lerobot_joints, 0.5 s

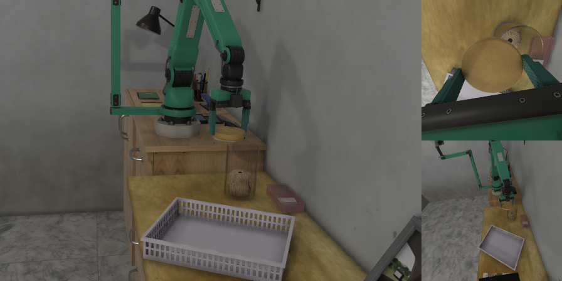R joints -12 16 114 49 0, 393 81 959, 0 0 -100, -20 98 0, 97. Camera 1659 -310 1314, -93 25 -28, 24 97 6
{"j1.pos": -11.6, "j2.pos": 16.4, "j3.pos": 114.1, "j4.pos": 49.4, "j5.pos": 0.0, "grip.pos": 88}

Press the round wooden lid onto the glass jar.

{"j1.pos": -19.6, "j2.pos": 18.0, "j3.pos": 113.7, "j4.pos": 48.2, "j5.pos": 0.1, "grip.pos": 72}
